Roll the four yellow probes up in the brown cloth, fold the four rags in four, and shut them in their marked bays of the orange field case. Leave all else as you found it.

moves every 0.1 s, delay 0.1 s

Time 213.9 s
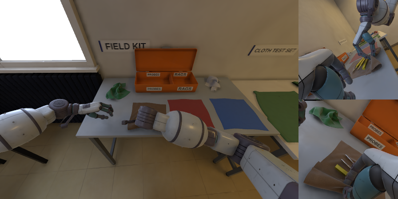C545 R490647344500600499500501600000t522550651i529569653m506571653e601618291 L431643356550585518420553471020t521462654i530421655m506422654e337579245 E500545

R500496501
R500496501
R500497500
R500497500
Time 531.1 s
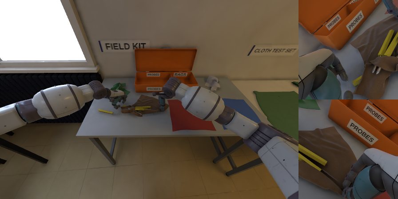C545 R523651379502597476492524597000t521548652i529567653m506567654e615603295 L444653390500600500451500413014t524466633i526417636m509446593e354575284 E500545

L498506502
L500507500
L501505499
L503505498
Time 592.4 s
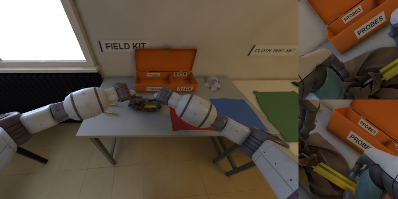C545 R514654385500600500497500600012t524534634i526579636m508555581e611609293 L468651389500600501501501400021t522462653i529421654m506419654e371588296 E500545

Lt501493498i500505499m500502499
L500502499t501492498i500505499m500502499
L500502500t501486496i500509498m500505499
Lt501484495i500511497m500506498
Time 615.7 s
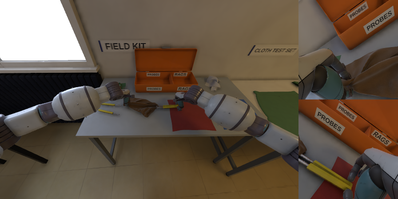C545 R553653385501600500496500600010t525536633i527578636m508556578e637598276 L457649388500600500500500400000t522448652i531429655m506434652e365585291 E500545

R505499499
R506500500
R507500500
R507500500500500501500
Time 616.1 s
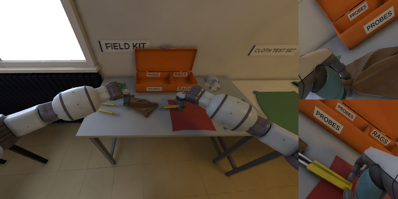C545 R555653384501600500496500600010t525536633i527578636m508556578e638597276 L457649388500600500500500400000t522448652i531429655m506434652e365585291 E500545

R506500500
R506500500
R506500500
R506499500
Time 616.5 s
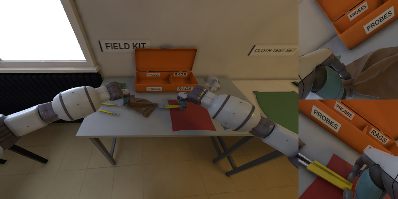C545 R558653384500600500496500600010t525536633i527578636m508556578e639597274 L457649388500600500500500400000t522448652i531429654m506434652e365585291 E500545

R506500500
R506500500
R507500500
R507499500
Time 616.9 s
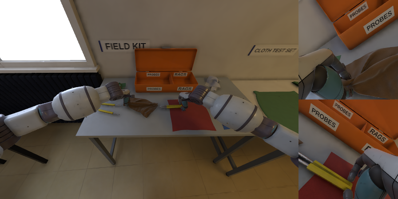C545 R560653384500600500496500600010t525536633i527578636m508556578e641596273 L457649388500600500500500400000t522448652i531429654m506434652e365585291 E500545

R506499500
R506500500
R506500500
R506500500
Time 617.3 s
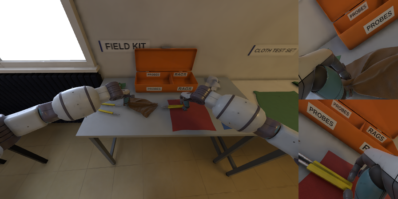C545 R563653384500600500496500600010t525536633i527578636m508556578e642595272 L457649388500600500500500400000t522448652i531429654m506434652e365585291 E500545

R505500500
R504500500i501491494
R503500500
R502500500
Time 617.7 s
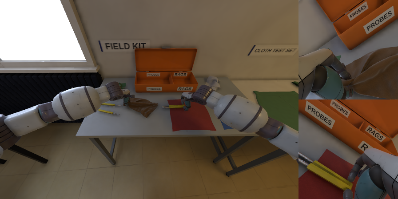C545 R565653384500600500496500600010t525536633i527578636m508556578e643594271 L457649388500600500500500400000t522448652i531429654m506434652e365585291 E500545

hold
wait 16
R502500500
R505500500
R509500501500501501500
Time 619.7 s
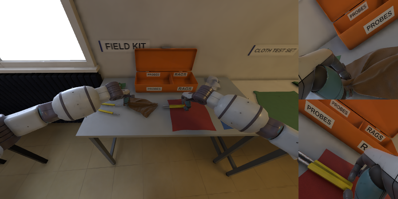C545 R565653384500600500496500600011t525536633i526578635m508556578e643594271 L457649388500600500500500400000t522448652i531429654m506434652e365585291 E500545

R511500502
R514500502e507492496
R516500502
R517499502
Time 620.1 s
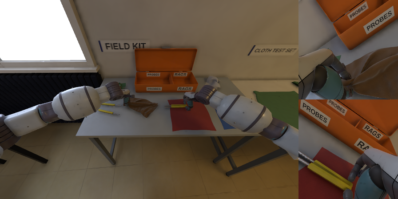C545 R570653385499600500497500600011t525536633i526578635m508556578e645593269 L457649388500600500500500400000t522448652i531429654m506434652e365585291 E500545

R517500502
R515500502
R513501502501500500500
R509502501
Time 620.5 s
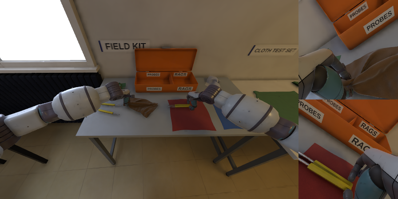C545 R576653386499600500497500600011t525536633i526578635m508556578e648590267 L457649388500600500500500400000t522448652i531429654m506434652e365585291 E500545

R506503500
hold
hold
hold
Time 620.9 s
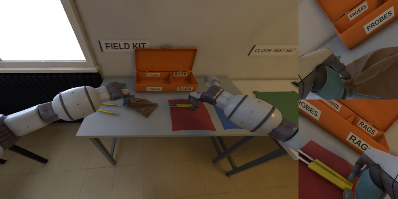C545 R579654386499600500497500600011t525536633i526578635m508556578e648590266 L457649388500600500500500400000t522448652i531429654m506434652e365585291 E500545

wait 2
R500500500
R500501500
R500502500
R500502500499500500500
R500502500
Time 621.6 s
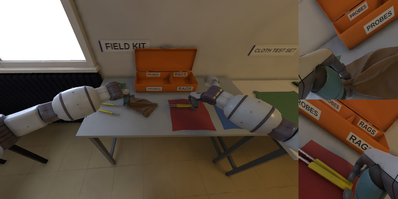C545 R579654386499600500497500600011t525536633i526578635m508556578e648590266 L457649388500600500500500400000t522448652i531429654m506434652e365585291 E500545

R500503500500499499500
R500503500i502490495
R500500500500500500500
hold
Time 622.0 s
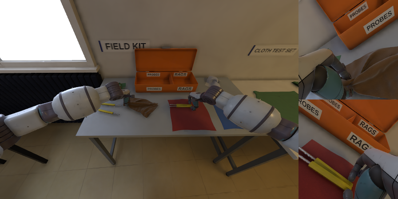C545 R579654386500600500496500600011t525536633i526578635m508556578e648590266 L457649388500600500500500400000t522448652i531429654m506434652e365585291 E500545

hold
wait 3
Rt500505499i501493497
Rt500502500i500497499
Rt500499500i500501500
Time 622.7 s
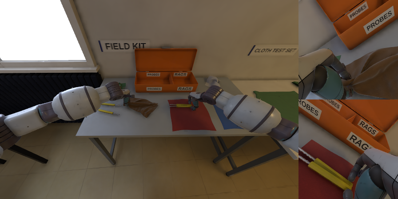C545 R579654386500600500497500600011t525536633i526578635m508556578e648590266 L457649388500600500500500400000t522448652i531429654m506434652e365585291 E500545

hold
Rt500499500i500501500
Rt500498500i500501500
Rt500496500i500503500
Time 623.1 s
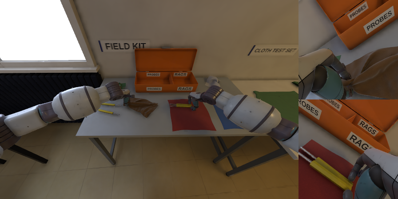C545 R579654386500600500497500600013t525534634i526579635m508556578e648590266 L457649388500600500500500400000t522448652i531429654m506434652e365585291 E500545

Rt500493501i499509500m500499504
Rt500492501i499509499m500498508
Rt499496500i499506500m500498509
Rm500500508
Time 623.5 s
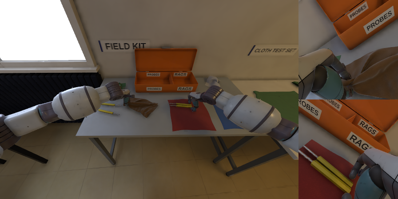C545 R579654386500600500497500600024t525526634i525588635m508554585e648590266 L457649388500600500500500400000t522448652i531429654m506434652e365585291 E500545

Rm500501506
Rt500501499
Rm500500502
hold
Rm500500501
hold
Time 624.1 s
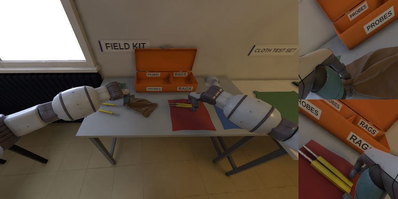C545 R579654386500600500497500600024t524527633i525589635m508554593e648590266 L457649388500600500500500400000t522448652i531429654m506434652e365585291 E500545

R500499500
R500495500
R500489500
R497482499
R493477499t500498500i500502499
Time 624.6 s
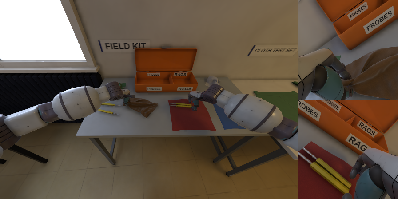C545 R579651386500600500497500600024t524527633i525589635m508554593e648589266 L457649388500600500500500400000t522448652i531429654m506434652e365585291 E500545

R482476499
R471478498i500501500
R463483497t500499500i499501500
R461487497499501499500t500498501i499502501e485506520
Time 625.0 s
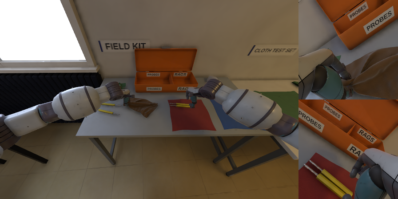C545 R569641385500600500497500600027t524525633i525591635m508554593e646589270 L457649388500600500500500400000t522448652i531429654m506434652e365585291 E500545

R459489497t500498502i499502502
R459488497500501500500
R460489496t499498503i499502503
R460489497
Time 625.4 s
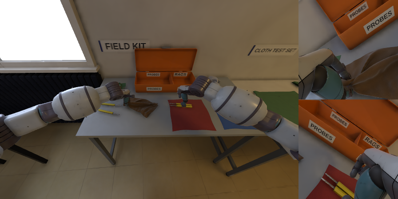C545 R554637384500600500498500600030t524523635i524593637m508554593e641592277 L457649388500600500500500400000t522448652i531429654m506434652e365585291 E500545

R460489497t498498504i499502503e478506522
R460490497500501500500e477505523
R460489497t497498504i499502503
R460489496t499499502i500501502
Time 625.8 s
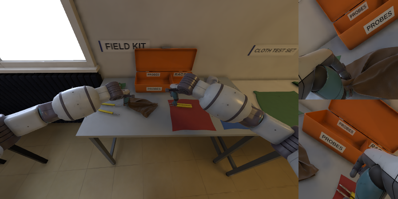C545 R538633383500600500499500600034t522521639i523596641m508554593e632595285 L457649388500600500500500400000t522448652i531429654m506434652e365585291 E500545

R464490497t500498503i499501503
R470491498t502499502
R478494498499501500500t501498502i499501502
R486496498i500501501
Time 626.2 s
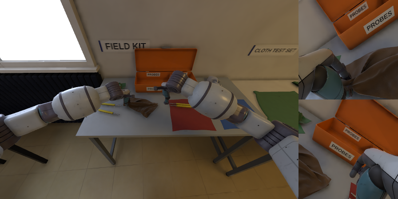C545 R524629382500600500499500600037t522518643i522598644m508554593e622598293 L457649388500600500500500400000t522448652i531429654m506434652e365585291 E500545

R493498499
hold
hold
hold
R500500500500498500500 L500498499
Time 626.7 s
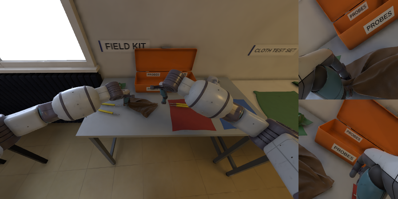C545 R521628381500600499500501600039t522517644i522599645m508554593e619598295 L457649388500600500500500400000t522448652i531429654m506434652e365585291 E500545

R500500500500496500500e505495499 L501495499
R500500499501493500500 L502491498
R501500499501491500500 L503489497
R501501498500489500500 L504487494
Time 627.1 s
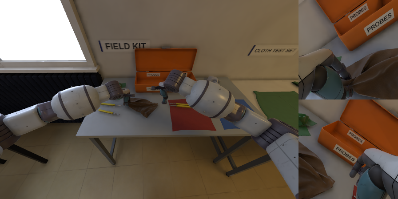C545 R521628381500600500493500600039t522517644i522599645m508554593e620597295 L458647388500600500500500400000t522448652i531429654m506434652e364584291 E500545

R501500498500487500500 L504484493501500500500
R500499498500486500500 L504483492502500500500
R500500498500486501500 L503484491503500500500
R500500498500486501500 L503485489504500500500
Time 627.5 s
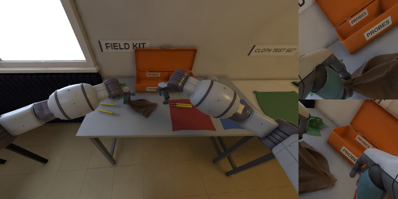C545 R521628380501600500475500597039t522517644i522599645m508554593e624595293 L459641385500600502500502400000t522448652i531429654m506434652e363583291 E500545

R500500498500486500500 L503486488505500500500
R500499498500485500500 L504486487506500500500
R501500499500486501500 L503487487506500500500e493496494
R501501499500488501500 L502489488506500500500
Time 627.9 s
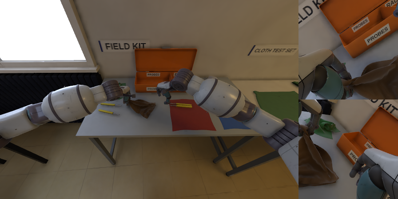C545 R521628379501600501455500589039t522517644i522599645m508554593e627593292 L461635380500600510500510400000t522448651i531429655m506434652e361582288 E500545

R501500499500490500500 L502490490505500500500
R500500499500492500500 L502494491504500500500
R500500499499495500500 L501495495
R500501499499497501500 L500498498501500500500
